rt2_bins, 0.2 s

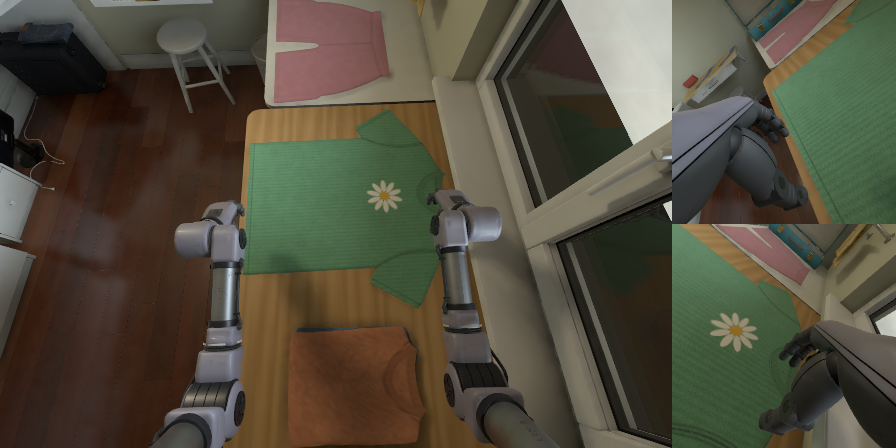R 536 -298 142, 0 0 -100, 100 1 0, 71, tips 15 4 125, 24 89 126, 5 89 125, -15 89 122, -36 85 110. L 521 266 140, 0 0 -100, -100 -1 0, 68, tips 15 -5 124, 24 -88 125, 5 -90 125, -15 -89 122, -37 -89 109. Base. Camera 216 -2 921, 36 -1 -93, -4 -100 0

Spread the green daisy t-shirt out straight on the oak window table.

0 125 122 112 128 128 128 108 128 140 128 127 122 128 128 124 128 128 128 128 128 128 128 127 124 105 128 128 128 97 128 131 128 128 129 128 128 129 128 128 128 128 128 128 128 128 128 128
